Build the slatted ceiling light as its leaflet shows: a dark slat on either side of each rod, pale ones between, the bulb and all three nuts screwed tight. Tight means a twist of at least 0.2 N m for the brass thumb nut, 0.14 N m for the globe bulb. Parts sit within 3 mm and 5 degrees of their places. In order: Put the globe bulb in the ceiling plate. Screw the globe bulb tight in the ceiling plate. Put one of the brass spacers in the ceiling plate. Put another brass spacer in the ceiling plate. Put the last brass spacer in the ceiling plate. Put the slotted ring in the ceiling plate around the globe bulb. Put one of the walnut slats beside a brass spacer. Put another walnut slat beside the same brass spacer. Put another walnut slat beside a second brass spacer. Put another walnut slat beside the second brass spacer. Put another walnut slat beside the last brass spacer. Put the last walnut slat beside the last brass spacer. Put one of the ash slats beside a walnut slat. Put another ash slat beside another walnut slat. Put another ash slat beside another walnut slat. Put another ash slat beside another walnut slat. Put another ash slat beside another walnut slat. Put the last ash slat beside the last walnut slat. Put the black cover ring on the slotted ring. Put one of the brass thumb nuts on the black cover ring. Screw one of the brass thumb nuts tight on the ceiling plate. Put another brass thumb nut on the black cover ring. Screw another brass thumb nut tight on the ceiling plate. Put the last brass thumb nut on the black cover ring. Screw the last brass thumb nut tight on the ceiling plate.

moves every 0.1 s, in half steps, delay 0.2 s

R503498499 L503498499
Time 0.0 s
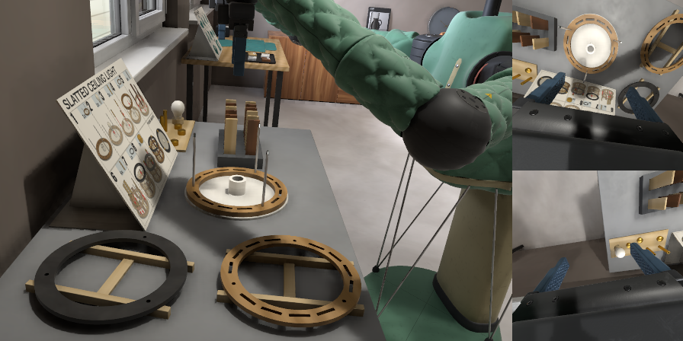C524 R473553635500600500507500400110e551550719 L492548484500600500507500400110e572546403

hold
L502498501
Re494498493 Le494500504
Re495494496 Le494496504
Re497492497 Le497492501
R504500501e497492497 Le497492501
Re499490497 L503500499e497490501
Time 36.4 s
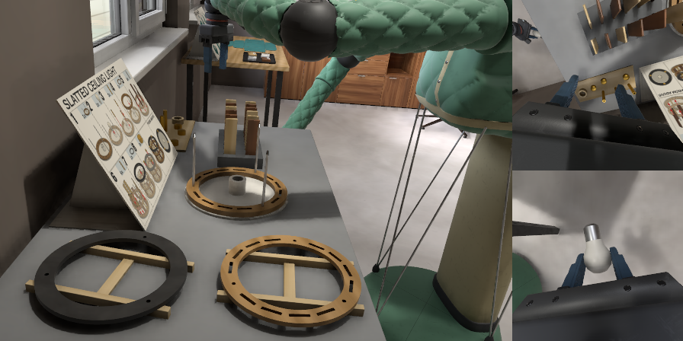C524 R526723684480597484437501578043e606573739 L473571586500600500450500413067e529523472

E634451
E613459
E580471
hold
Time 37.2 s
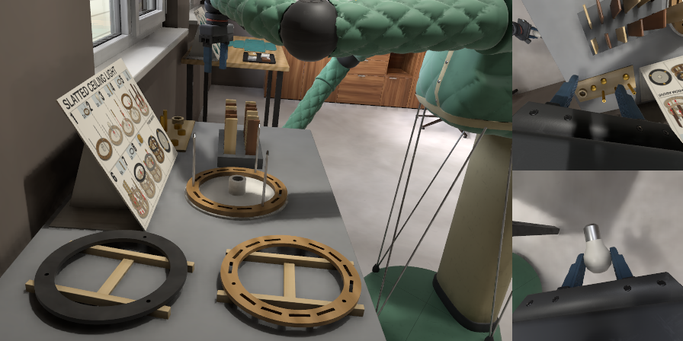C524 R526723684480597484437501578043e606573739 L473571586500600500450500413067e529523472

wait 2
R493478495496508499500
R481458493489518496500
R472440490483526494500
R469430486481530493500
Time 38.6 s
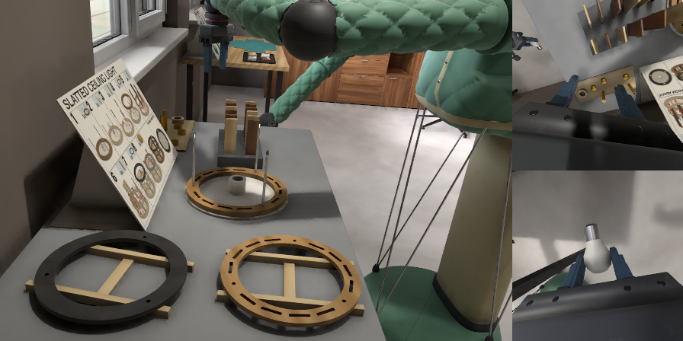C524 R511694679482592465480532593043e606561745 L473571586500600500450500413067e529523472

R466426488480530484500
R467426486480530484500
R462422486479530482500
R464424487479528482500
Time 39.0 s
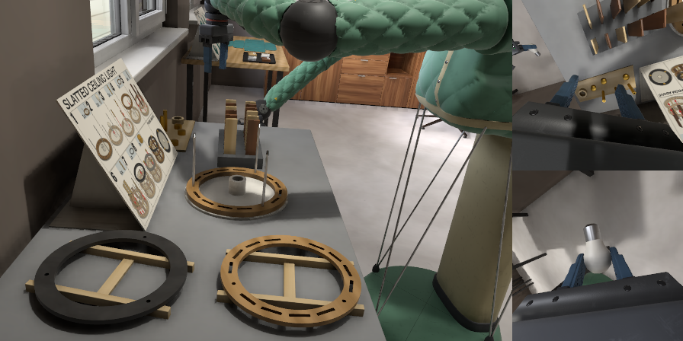C524 R503679677484588455505546589043e606557747 L473571586500600500450500413067e529523472

R464426489480526480500
R464424487480526480500
R464424487482526481500
R466424488480526478500
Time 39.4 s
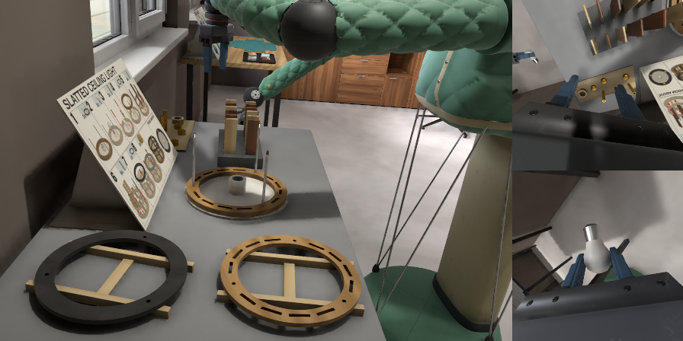C524 R495664674485582445530556577043e605554748 L473571586500600500450500413067e529523472

R466426488481526476500
R464424489481526476500
R465426490481524476500
R464422487481524476500
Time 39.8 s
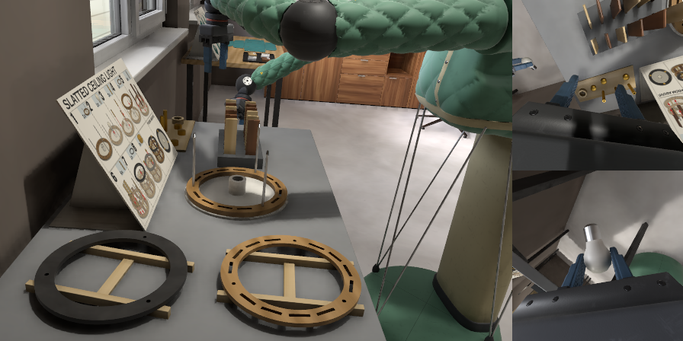C524 R488649672487576437553559561043e603551748 L473571586500600500450500413067e529523472

R464422487481524476500
R464424487482524474500e469498486
R464424487481522472500e463496484
R464424487480520473500e466502483
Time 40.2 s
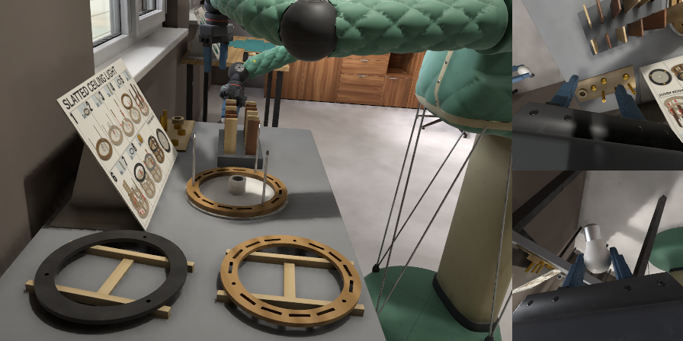C524 R480634670488570429572555542043e600550747 L473571586500600500450500413067e529523472

R466424488482520474500
R466422488481520472500
R465424485481520470500
R464426483481518470500
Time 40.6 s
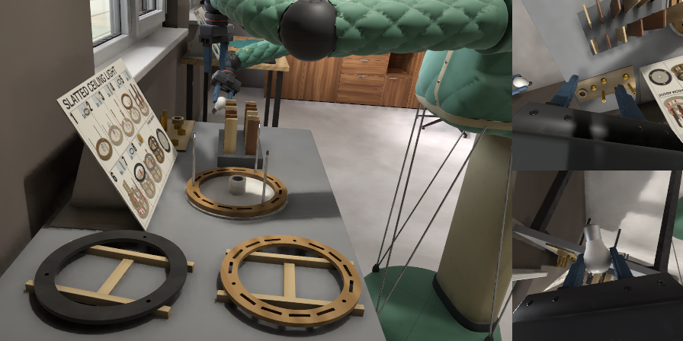C524 R472619668489562422587544522043e595547746 L473571586500600500450500413067e529523472

R461424477483518470500
R460430469483516470500
R455432454483516470500
R454440439482514472500
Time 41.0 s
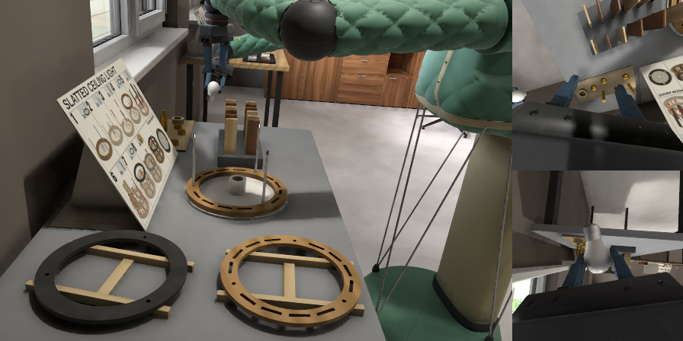C524 R464604664491553416597525505043e590546743 L473571586500600500450500413067e529523472

R455458424487512478500
R458472417489510483500
R465490409493506489500
R471502411498502495500
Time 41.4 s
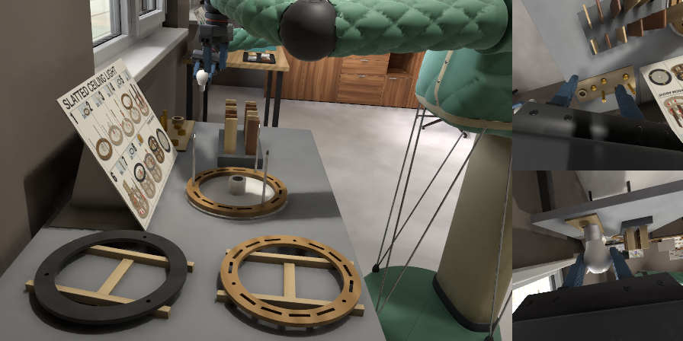C524 R454592653492545411600506494043e580547737 L473571586500600500450500413067e529523472

R473510409499502497500
R475514410
R476516413
R478514415
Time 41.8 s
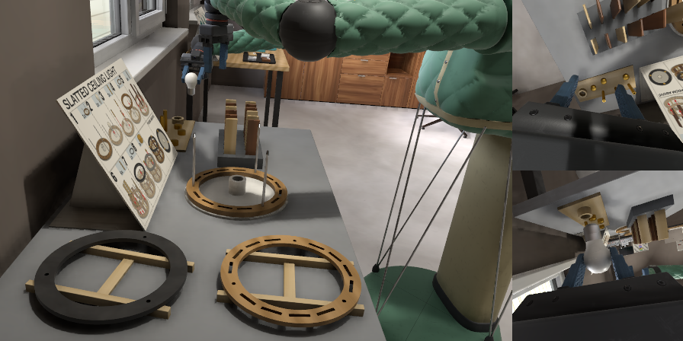C524 R447593634492542410600499491043e570551729 L473571586500600500450500414067e529523472

R480516420
R483520430
R489528455
R497530478
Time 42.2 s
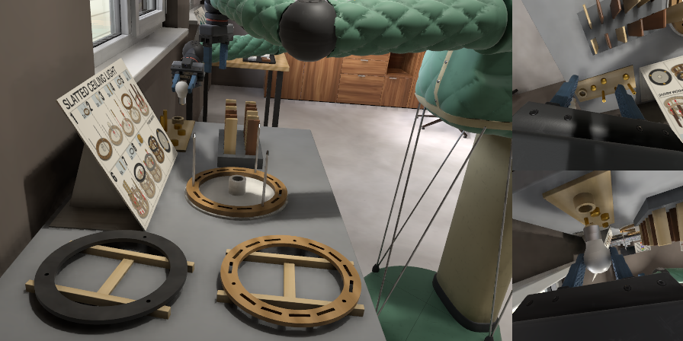C524 R442597617492542410600499491043e561556719 L473571586500600500450500414067e529523472

R502520494
hold
hold
hold
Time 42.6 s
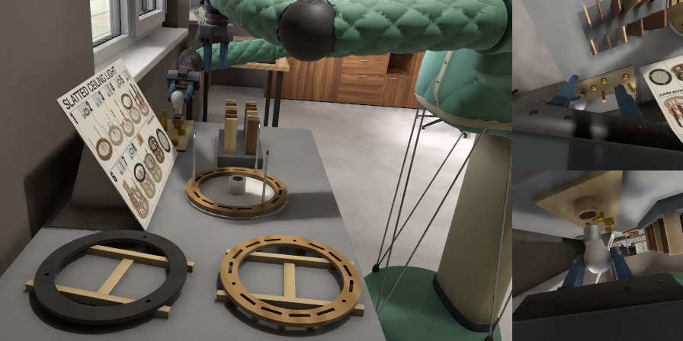C524 R440603611492542410600499490043e559559715 L473571586500600500450500414067e529523472

hold
hold
R501508498
R501516498
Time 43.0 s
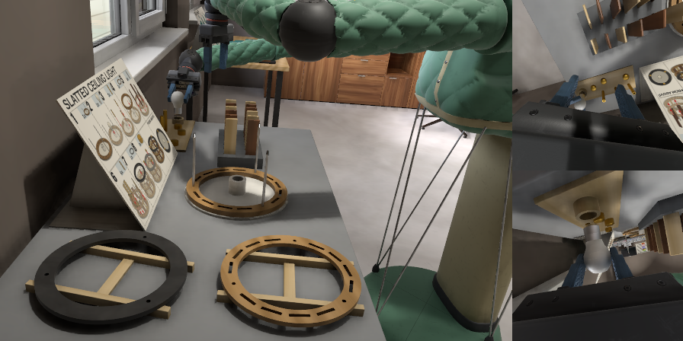C524 R440603611492542410600499490043e559559715 L473571586500600500450500413067e529523472

R503520499
R503514499
R503514497
R503512497
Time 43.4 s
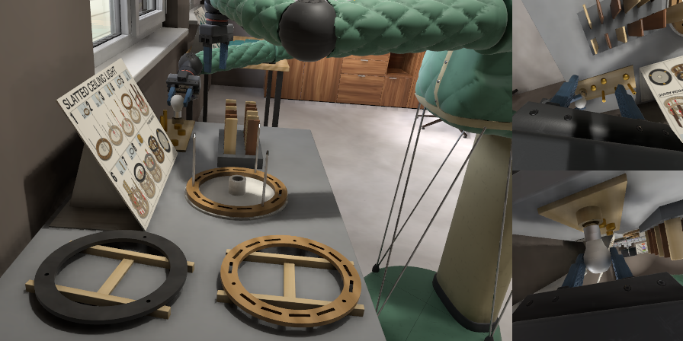C524 R440607611492542410600499490043e559560714 L473571586500600500450500413067e529523472

R503514499
R503512499
R501506498
hold
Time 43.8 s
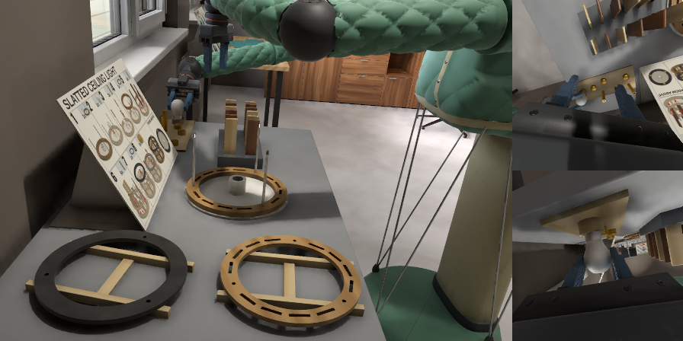C524 R440610611492542410600499490043e559562713 L473571586500600500450500413067e529523472

hold
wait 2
R503496499502500501523
hold
R503496499500500500500
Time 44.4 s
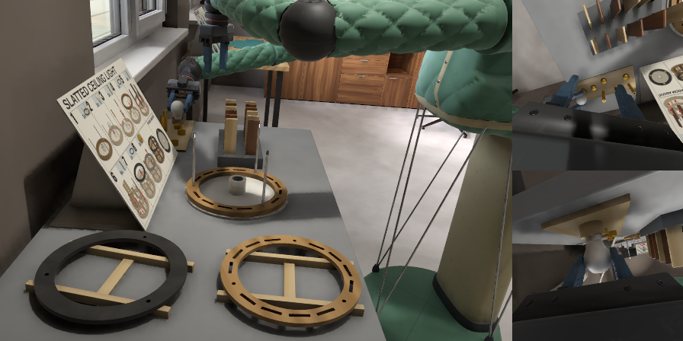C524 R440611611492542410600499490043e559563713 L473571586500600500450500413067e529523472

hold
R502496501
R504488512
R506480530
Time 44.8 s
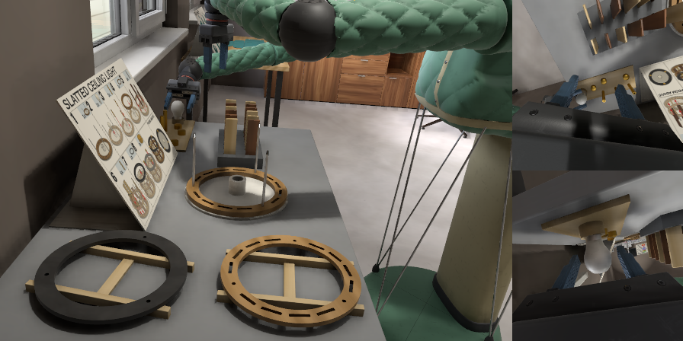C524 R440611611492542410600499490066e559563713 L473571586500600500450500413067e529523472

R507474545
R507472550
R506474547
R505480534
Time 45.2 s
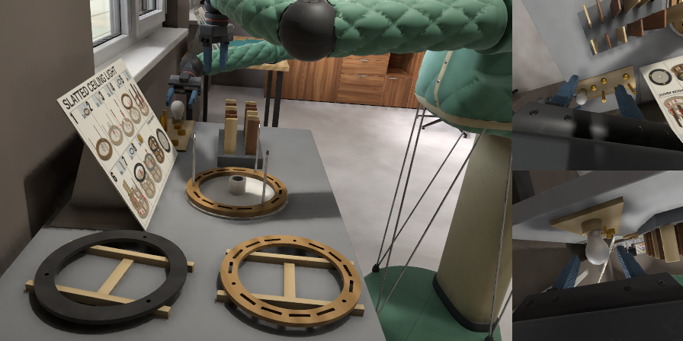C524 R441608618491542410600499490066e561561716 L473571586500600500450500413067e529523472

R504488518
hold
R503496499
hold
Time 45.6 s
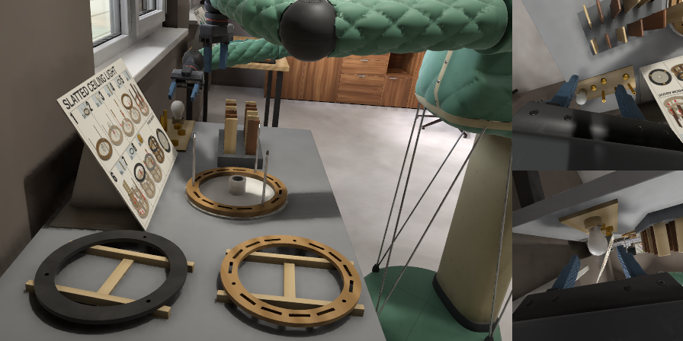C524 R441605624492542410600499490066e563558720 L473571586500600500450500413067e529523472

hold
hold
R503496497
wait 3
R508490518 L503478499
R515482542 L499460502500496500500
R523472572 L490452511500486500500
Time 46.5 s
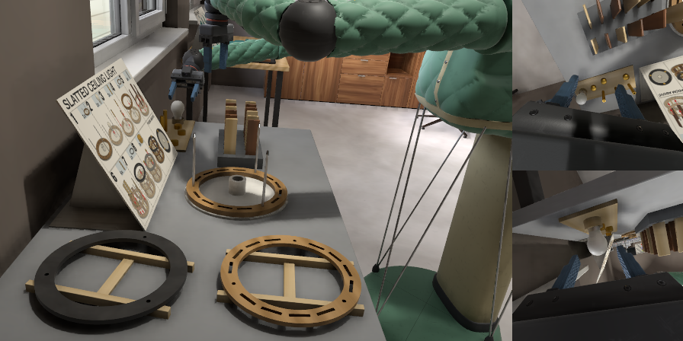C524 R442605624492542410600499490066e563558720 L473571586500600500450500414067e529523472

R531466590 L480458520500474500500
R540460602 L462478533500458500500
R547458598 L450504544500446500500
R558456591 L442534549500438500500e486518591
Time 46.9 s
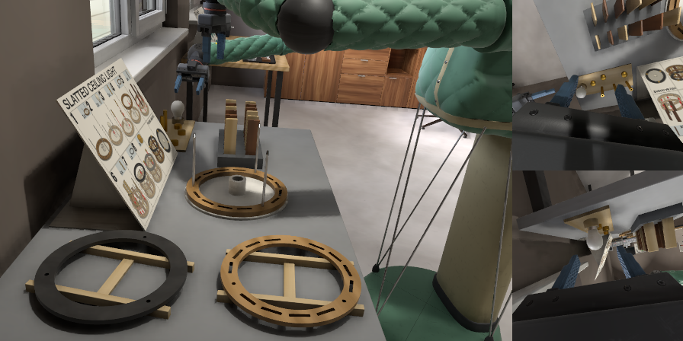C524 R446600638491542410600499490066e570555727 L470563588500600500458500409067e527519476

R565452585 L437548551499434502500e487518600
R576446579 L436556553499432502500
R582446573 L438560554499432502500
R584446567e567456544 L441562551499434502500
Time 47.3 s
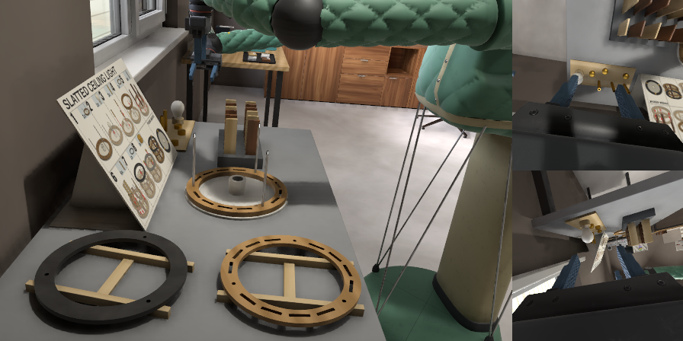C524 R457592657491542410599499490066e583547739 L458568598501600500499500400067e525520490

R585446565e568454540 L445568546501440503500
R580448561e562456533 L457572535501452503500
R577450558 L470576525501464503500
R563462544 L483562513499480504500
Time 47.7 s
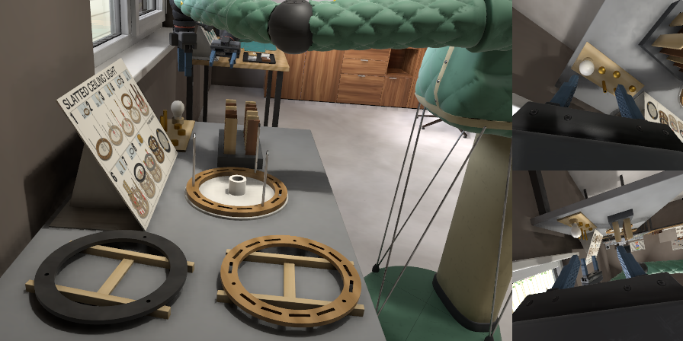C524 R474582672491542410599500490066e601536751 L445581610501600500545499411067e525526510

R543472528 L494544504499492502500
R523484513 L500524500
hold
hold
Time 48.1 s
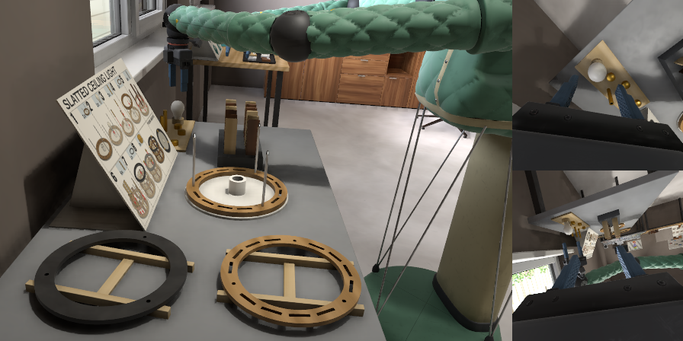C524 R486574682491543410600500490066e614527757 L441595614501600499560499420067e526533519

L503496497
R503496499 L503500497
L503516497
L503536497
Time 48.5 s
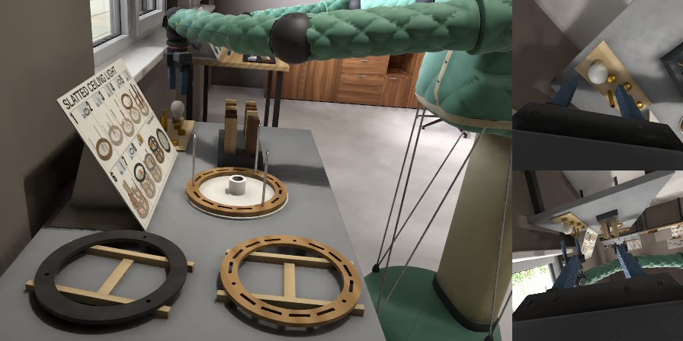C524 R487574683491542410600499490066e615526757 L441596614501600500560499420067e526534520

L503550497
L503554497e512530536
L503546497e510522536
L503538497
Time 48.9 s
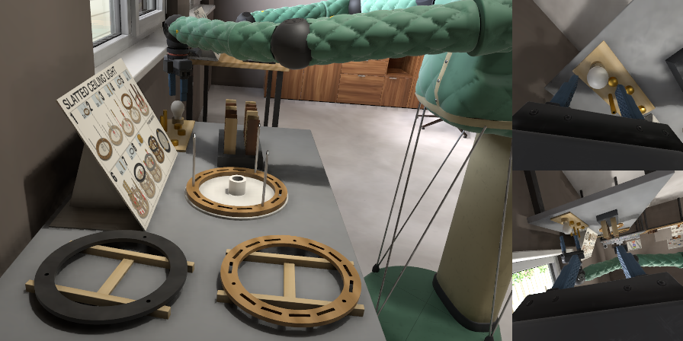C524 R487573683491542410600499490066e615526757 L441603614501600500560499420067e527538520

L503520499
hold
hold
L503494497501500503472
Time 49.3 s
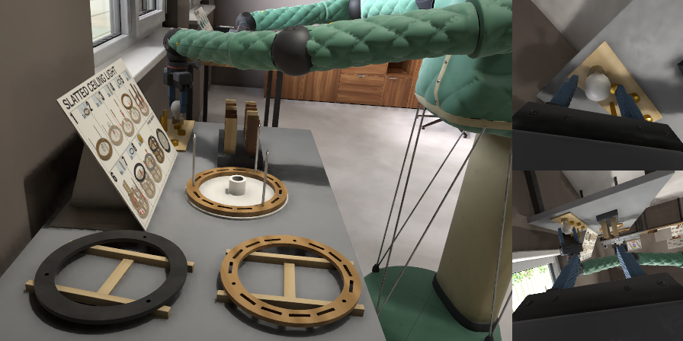C524 R487573683492542410600499490066e615526757 L441612613501600500560499420067e528541522

hold
L503496497500500500500
hold
hold
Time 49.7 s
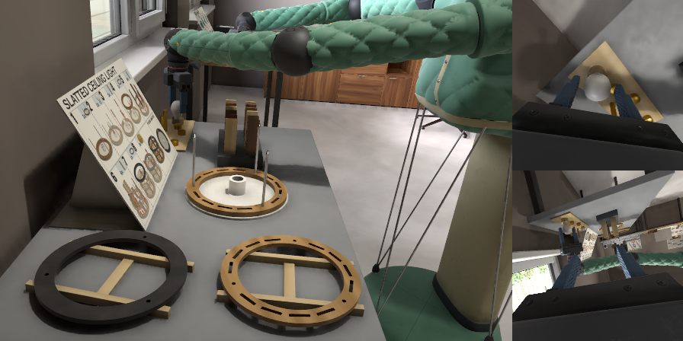C524 R487573683492542410600499490066e615526757 L441612613500600500560500420051e528541521

hold
hold
hold
L503478499
L503454497
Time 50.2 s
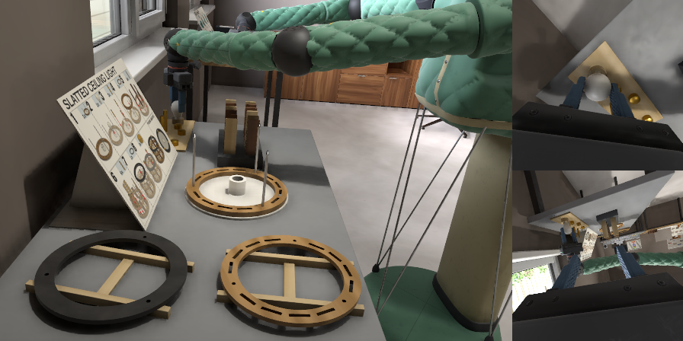C524 R487573683492542410600499490066e615526757 L441612613500600500560500420044e528541521

L505426493500498500500
L511408483500496500500e491460495
L517406464500490500500e490458469
L528412442500484500500
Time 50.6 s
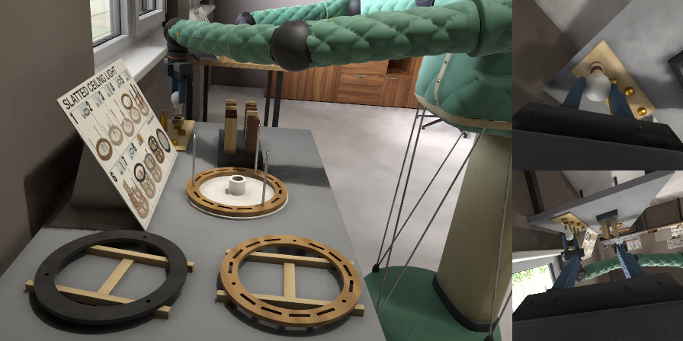C524 R487573683492542410600499490066e615526757 L441602613500600500560500420044e527538519

L536432424501478498500
L543446411501474498500
L546464404501472498500
L547476400501472498500e511502406
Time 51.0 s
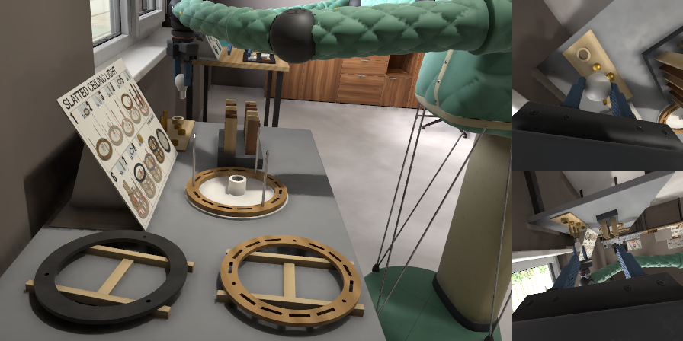C524 R487573683492542410600499490066e615526757 L447586600499600500570500428044e525530502

L548484396501472498500
L550484397501472498500
L550488397499470497500
L549488394499470497500e528506412
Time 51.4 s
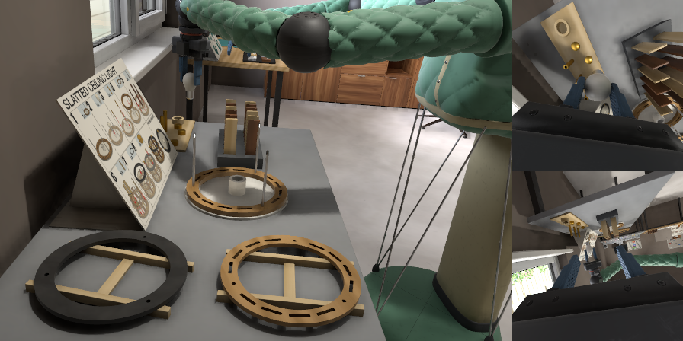C524 R487573683491542410600499490066e615526757 L456581580499600500582501443044e528530478

L548488396499470497500
L548486396500470500500
L551488395500470500500
L548488396501472498500e543504418
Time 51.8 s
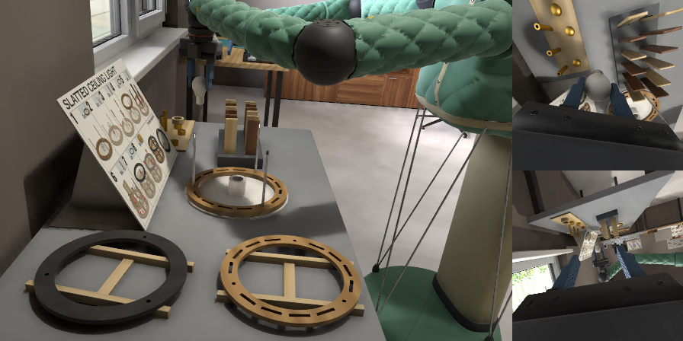C524 R487573683491542410600499490066e615526757 L466578559500600500593500462044e535531456

L548488398501472498500
L547488400501470498500
L548488398498470499500
L548488396498470499500e555496426
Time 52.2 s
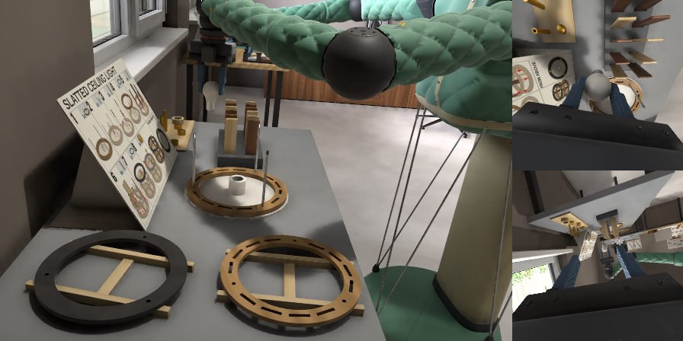C524 R487573683491542410600499490066e615526757 L475576538500600500598500482044e545531436

L548488396500472500500e558494428
L549490394501472498500e565498426
L547502400501472498500e564504434
L546518404500472500500e564506440
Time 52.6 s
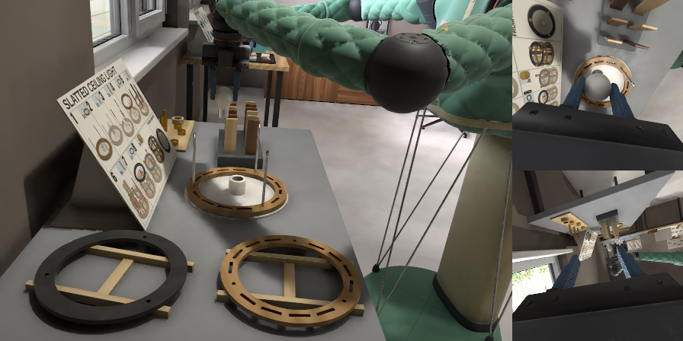C524 R487573683492542410600499490066e615526757 L485574517500600500600500504044e559531417

L542540415500476500500
L535560428500480500500
L522578451498486499500
L513586475498492499500
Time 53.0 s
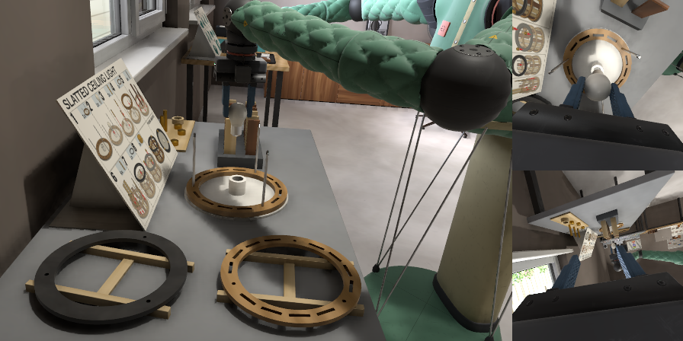C524 R487573683491542410600499490066e615526757 L494580498500600500598500522044e574531403

L506574489
L503550497
L503522499e494506506
hold
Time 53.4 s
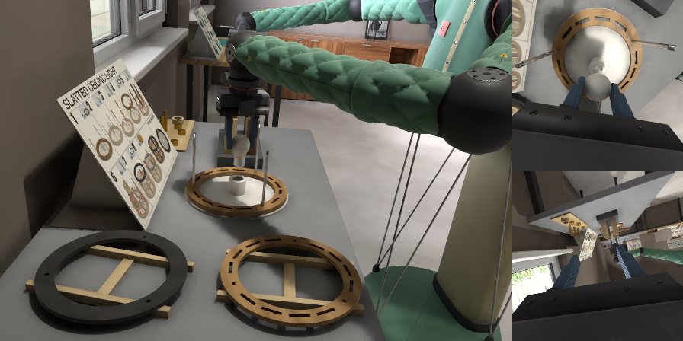C524 R487574683492542410600499490066e615527757 L496596493500600499596500527044e580538399

L503498499502500501500
hold
L501496498
L501496498
